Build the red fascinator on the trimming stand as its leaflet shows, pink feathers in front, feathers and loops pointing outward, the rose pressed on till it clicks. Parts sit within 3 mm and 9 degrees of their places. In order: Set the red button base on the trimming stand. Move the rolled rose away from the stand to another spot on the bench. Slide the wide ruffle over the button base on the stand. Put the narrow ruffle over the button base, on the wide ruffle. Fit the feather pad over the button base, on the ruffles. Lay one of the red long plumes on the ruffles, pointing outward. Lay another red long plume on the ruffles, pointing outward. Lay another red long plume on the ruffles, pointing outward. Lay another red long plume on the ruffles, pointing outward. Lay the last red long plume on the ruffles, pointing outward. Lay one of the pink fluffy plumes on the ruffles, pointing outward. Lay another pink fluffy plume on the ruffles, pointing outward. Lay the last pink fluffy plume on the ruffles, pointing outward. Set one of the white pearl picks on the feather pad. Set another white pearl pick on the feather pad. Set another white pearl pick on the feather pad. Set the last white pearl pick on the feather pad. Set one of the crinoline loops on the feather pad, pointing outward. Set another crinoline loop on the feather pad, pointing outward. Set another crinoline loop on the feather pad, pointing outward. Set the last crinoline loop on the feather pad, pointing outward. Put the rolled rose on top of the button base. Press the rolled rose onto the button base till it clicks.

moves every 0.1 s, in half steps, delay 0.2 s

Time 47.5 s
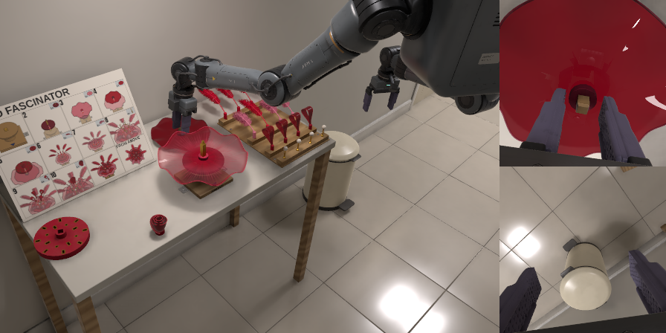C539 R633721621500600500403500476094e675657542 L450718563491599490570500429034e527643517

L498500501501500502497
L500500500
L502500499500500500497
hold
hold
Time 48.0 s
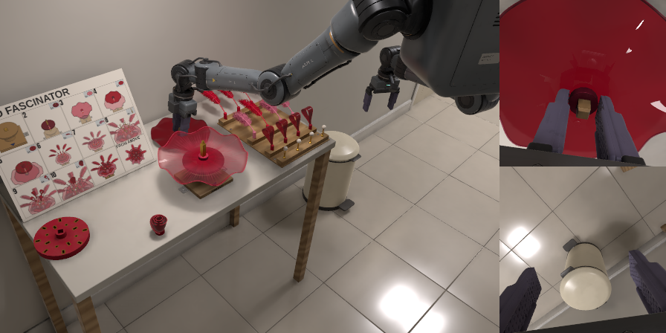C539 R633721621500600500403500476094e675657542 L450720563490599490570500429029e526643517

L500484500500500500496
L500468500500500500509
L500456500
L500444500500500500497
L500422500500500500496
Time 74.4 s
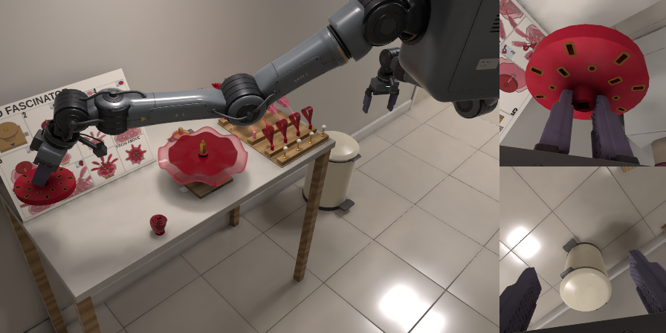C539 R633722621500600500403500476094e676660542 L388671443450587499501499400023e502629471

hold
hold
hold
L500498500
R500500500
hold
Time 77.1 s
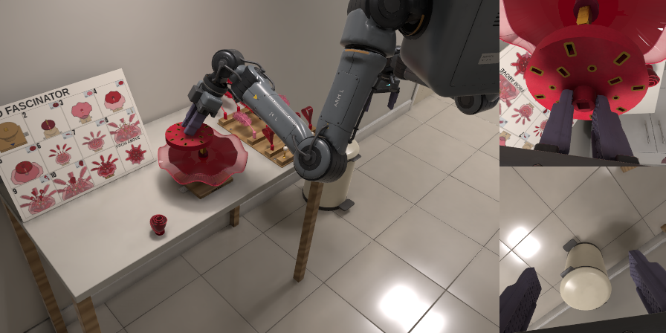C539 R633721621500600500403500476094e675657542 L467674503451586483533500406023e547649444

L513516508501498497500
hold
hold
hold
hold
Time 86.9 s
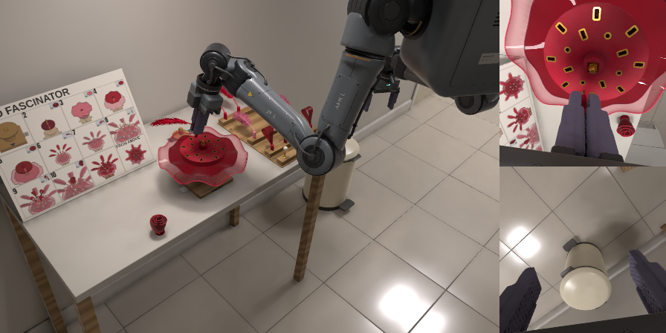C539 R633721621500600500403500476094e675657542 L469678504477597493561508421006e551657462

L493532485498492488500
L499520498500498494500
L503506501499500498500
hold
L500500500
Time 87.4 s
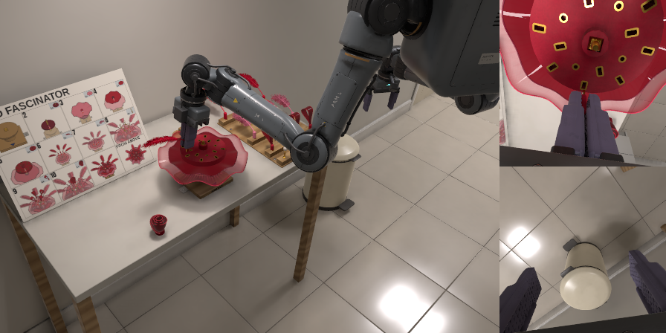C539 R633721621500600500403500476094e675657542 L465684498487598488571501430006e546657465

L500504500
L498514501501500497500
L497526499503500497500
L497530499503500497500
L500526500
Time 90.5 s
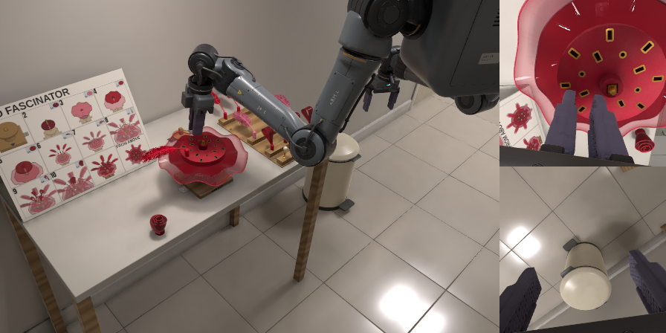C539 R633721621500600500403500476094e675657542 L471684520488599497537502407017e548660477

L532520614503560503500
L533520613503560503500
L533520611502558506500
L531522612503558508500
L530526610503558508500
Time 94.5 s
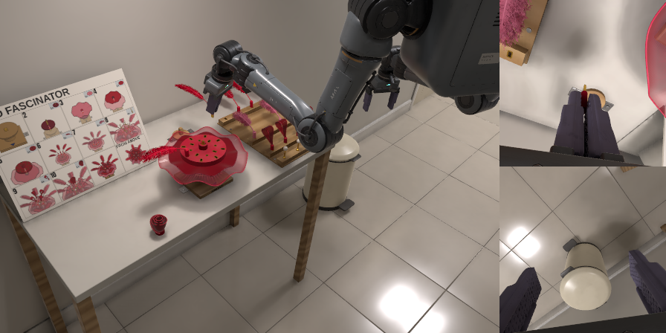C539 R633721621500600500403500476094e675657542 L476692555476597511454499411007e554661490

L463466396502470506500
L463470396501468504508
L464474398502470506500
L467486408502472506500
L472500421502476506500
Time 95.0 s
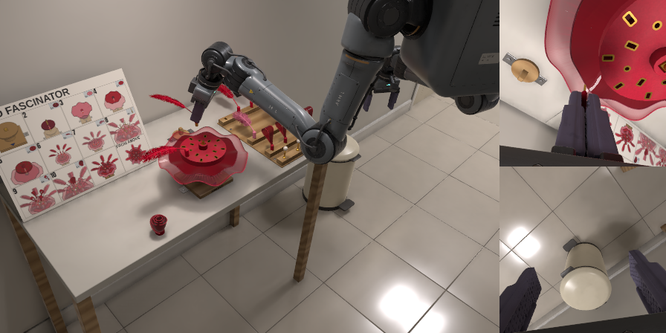C539 R633721621500600500403500476094e675657542 L467682526470595505482499402006e554661479

L480514447501486504500
L492522475501494502500
L497516492
L499506498498498501500
hold
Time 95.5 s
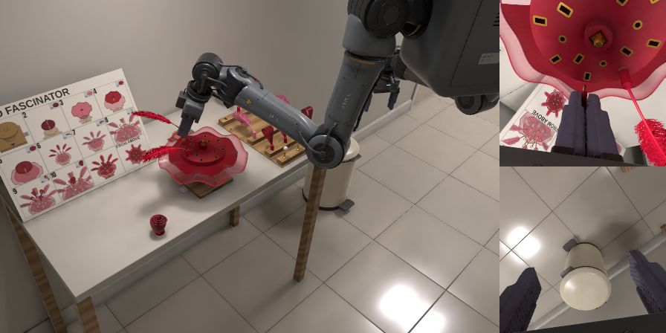C539 R633721621500600500403500476094e675657542 L460683509466594501500501400006e558661476

hold
L501512502501500497500
L501524502
L500528500499502496500
L502526499499502496500
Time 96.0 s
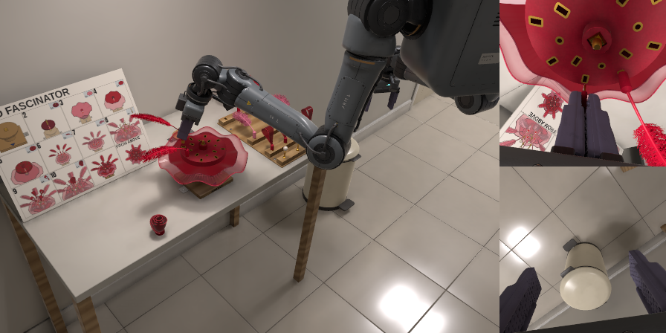C539 R633721621500600500403500476094e675657542 L460685508467594500501501400006e558662476

L500518500
hold
hold
hold
hold
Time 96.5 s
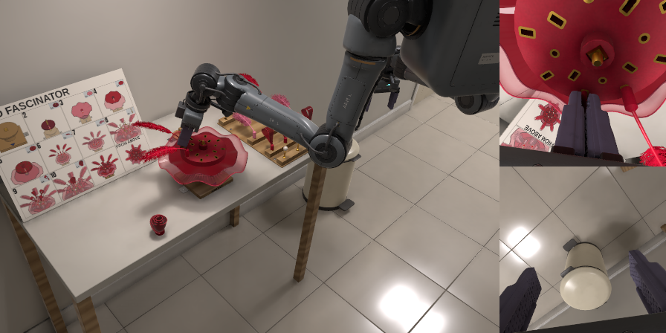C539 R633721621500600500403500476094e675657542 L460690508468595500500500400006e559662477

L500500500500500500516
hold
hold
hold
hold
hold
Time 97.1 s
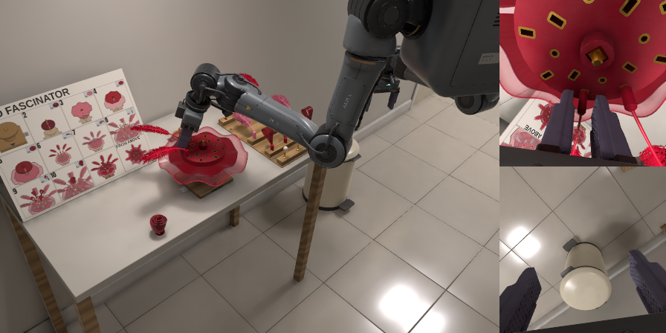C539 R633721621500600500403500476094e675657542 L460690508468595500500500400022e559662477

hold
hold
L500482500
L500464500
L500458500
L501462504
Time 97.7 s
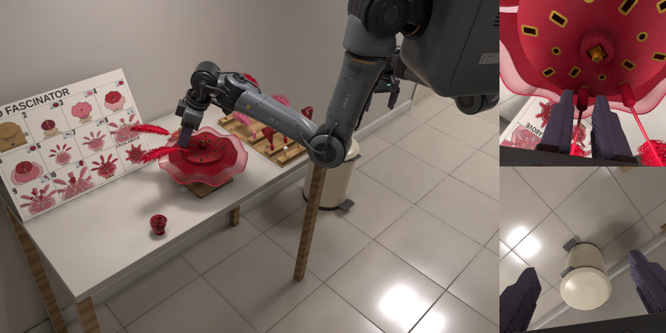C539 R633721621500600500403500476094e675657542 L460687508468595500500500400022e558662477

L509476520499504498500
L520494542499510498495
L532506570499518496500
L542514589498524494500
L547520602499526496500
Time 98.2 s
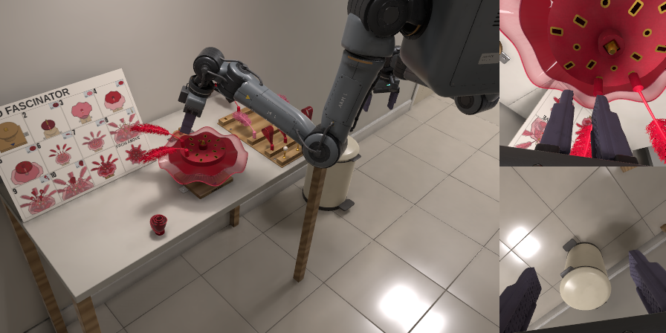C539 R633721621500600500403500476094e675657542 L463681515469595501495500400022e555661476

L548524606499528496500
L551524608499528496500
L551524608501528496500
L551524608501528496500
L551524608501528497500
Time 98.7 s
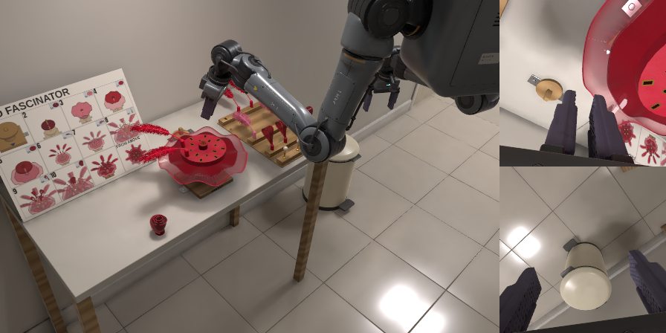C539 R633721621500600500403500476094e675657542 L478688547475596507467498406017e554661483

L548524606501528497500
L550526606501528497500
L550528606501528497500
L549530604501528497500
L545532599502526499500
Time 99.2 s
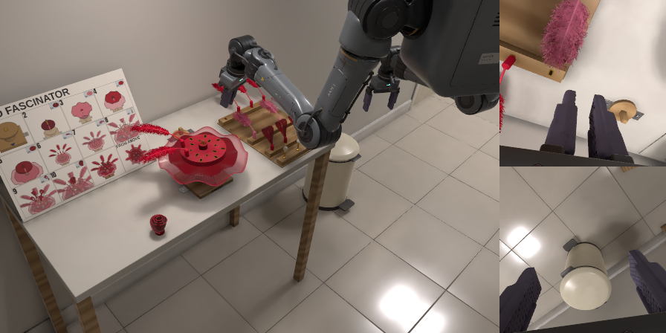C539 R633721621500600500403500476094e675657542 L490694573479597513445499416017e553661493

L539532586502522499500
L528532558500516500500
L517528532500510500500
L506516513
hold
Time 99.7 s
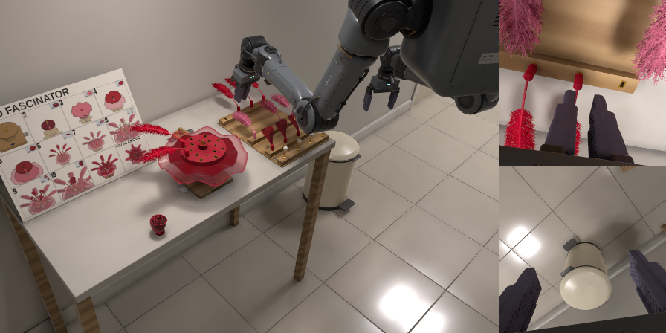C539 R633721622500600500403500476094e675657542 L500703595483597517430500429017e553658507

hold
hold
L498514501
L495526504
L493534504
L492538507500500500497
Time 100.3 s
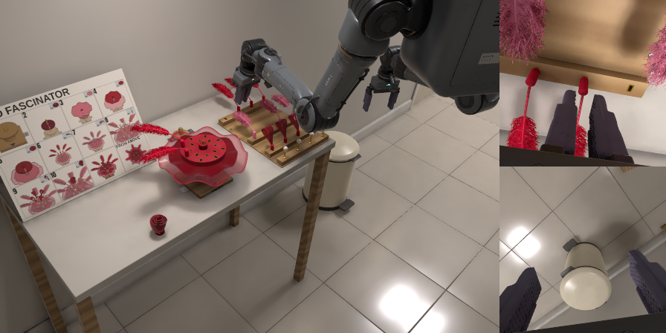C539 R633721621500600500403500476094e675657542 L500706597483597517429500430017e553658508

L494536506
L495528504
L496518501500500500497
hold
L500502500500500500497
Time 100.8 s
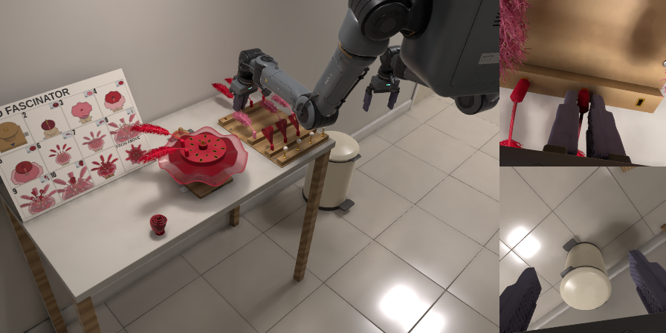C539 R633721621500600500403500476094e675657542 L498715598483597517429500430012e553657510

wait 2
L499484498
L499464496
L492444484
L484434465
L473434437503500501500
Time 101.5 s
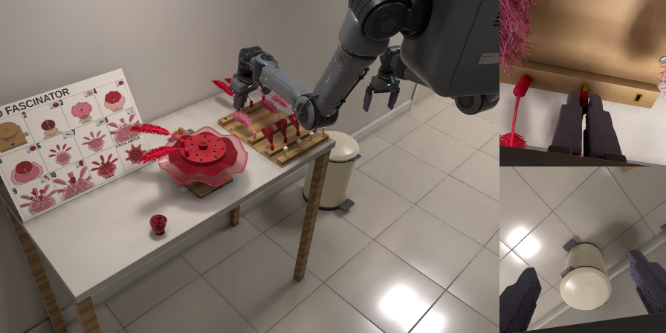C539 R633721621500600500403500476094e675657542 L498712598483597517429500430010e553657510

L462444411503500503497
L456454394
L453460389503500501500
L451466392503500503500
L453470389503498503500
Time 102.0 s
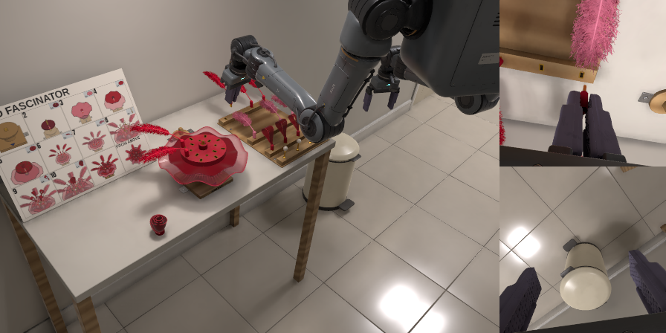C539 R633721621500600500403500476094e675657542 L490695579482596519429500430009e557661500

L453472389503498503500
L451472390501500504500
L451472390501500504500
L451474390503500503500
L455482395
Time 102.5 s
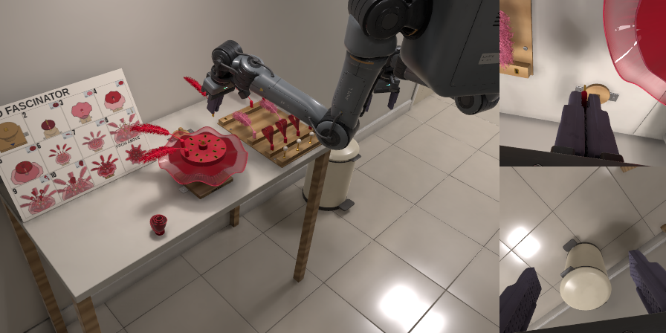C539 R633721621500600500403500476094e675657542 L477686548479595522429501429006e566662498

L458488406501500502500
L468500430501500504508
L480512458
L492512484
hold
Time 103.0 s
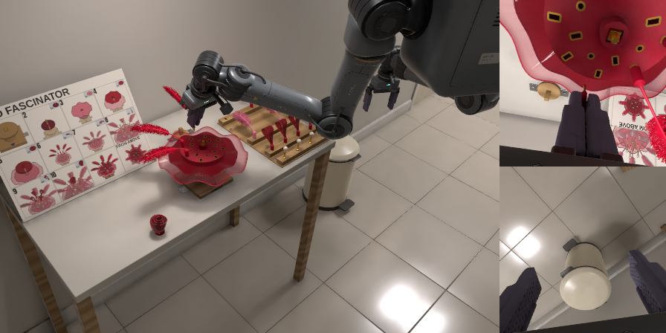C539 R633721621500600500403500476094e675657542 L466682521476594525429501430006e565660507

L498500501
hold
hold
hold
L501512502499500498500
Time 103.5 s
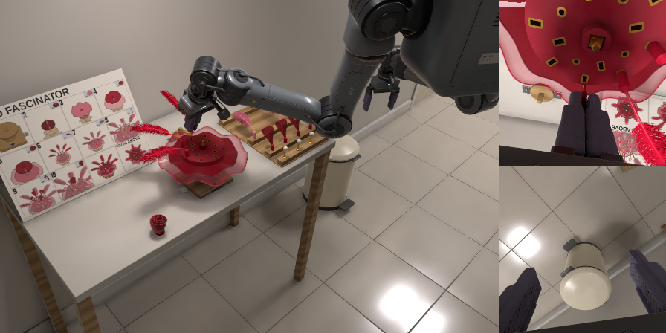C539 R633721621500600500403500476094e675657542 L465684519476594524429500430006e564660507

L501524502
L500530500497500499500
L500528500497500497500
L500516500
L500504500
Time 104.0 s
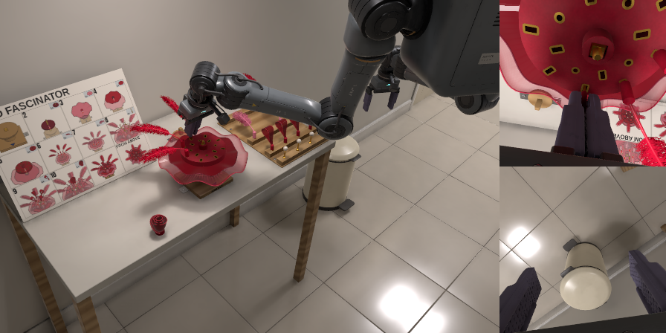C539 R633721621500600500403500476094e675657542 L465689519477595523429500430006e565660506

hold
hold
L500500500500500500516
hold
hold
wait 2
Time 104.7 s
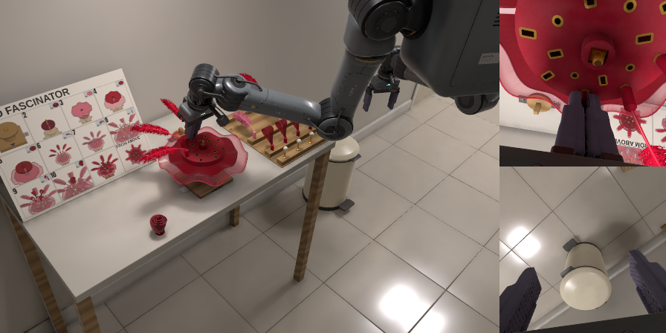C539 R633721621500600500403500476094e675657542 L465690519478595523429501430006e565660505

hold
hold
hold
L500482500
L500462500501500502500
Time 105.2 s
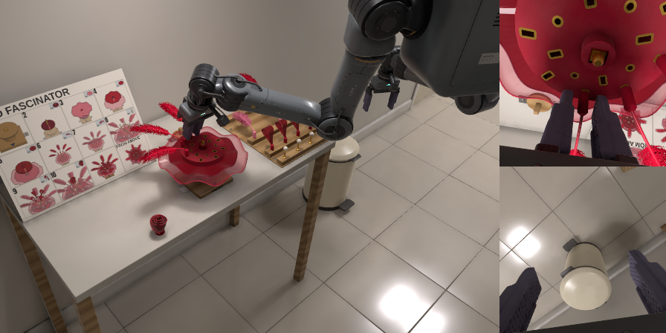C539 R633721621500600500403500476094e675657542 L465690519478595523429501430022e565660505

L497444503503500508500
L502436512504500513500
L515444539503500516500
L530462566503500514495
L542488587
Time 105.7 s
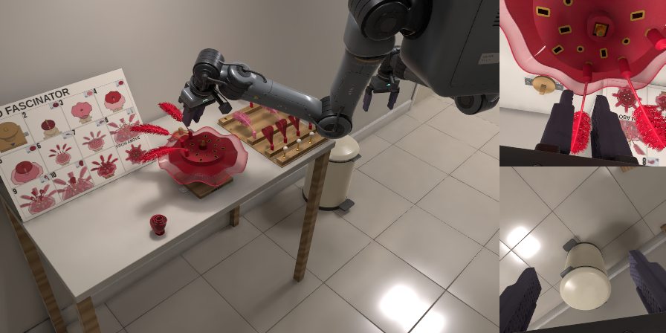C539 R633721621500600500403500476094e675657542 L466676523470592525429496429022e566660506

L551508601498500501500
L554522604496500495500
L556532604497500491500
L554536606496502489500
L554538606494502487500
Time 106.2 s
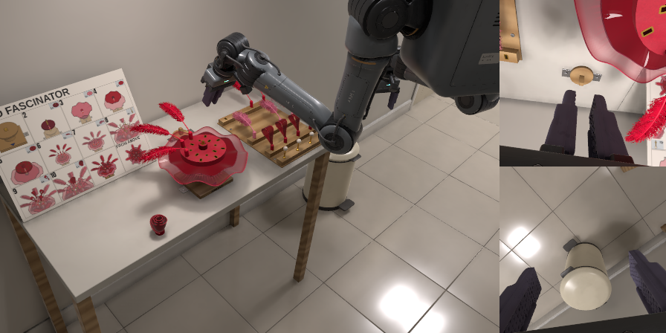C539 R633721621500600500403500476094e675657542 L478677547469592523430494429017e568663493

L554538604494500487500
L553536602496500489500
L555538602496500489500
L556538604494500487500
L553538602494500487500
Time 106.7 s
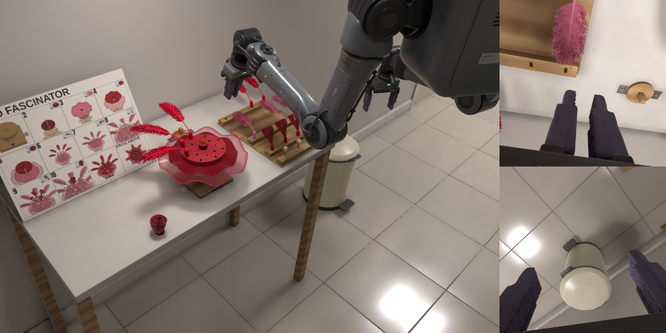C539 R633721621500600500403500476094e675657542 L493688576479596518429498430017e557661495

L552540599494500487500
L552544592492502488500
L546542582492502488500
L531536555491500491500
L518530528491500492500
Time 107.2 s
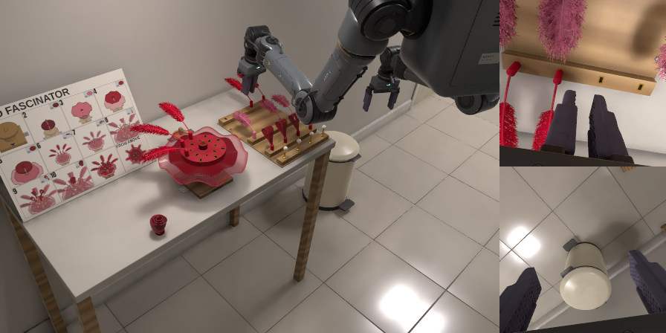C539 R633721621500600500403500476094e675657542 L507699603491599510429500430017e552656514

L508518510
hold
L500500500
hold
L500502500
L500514500
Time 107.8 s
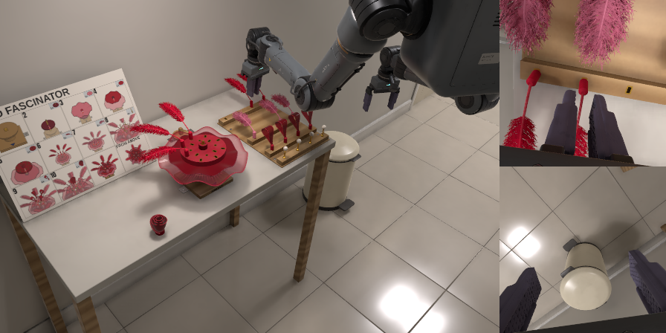C539 R633721621500600500403500476094e675657542 L511705609495600505429500430017e552651524

L498526501
L498534501
L496538501501500502497
L498538501
L498530501
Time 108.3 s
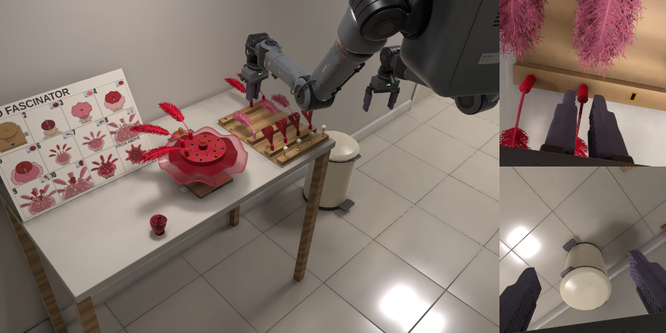C539 R633721621500600500403500476094e675657542 L511711609495600505429500430017e552651524

L499516503
L501504502500498500497
L500500500
L500500500500500500497
hold
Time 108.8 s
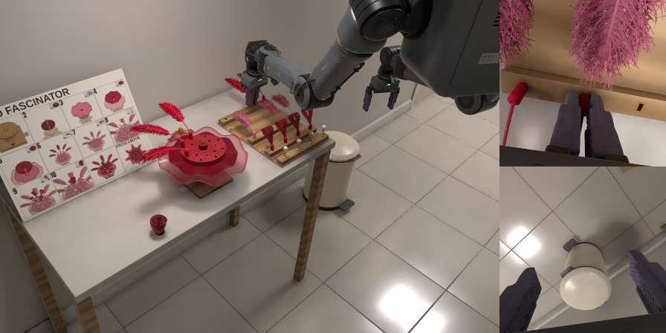C539 R633721621500600500403500476094e675657542 L510716609495600505429500429012e551651525

hold
L500484500
L499466498503500501500
L494444494510504505500
L487430481518506509500
L477428451518514511500
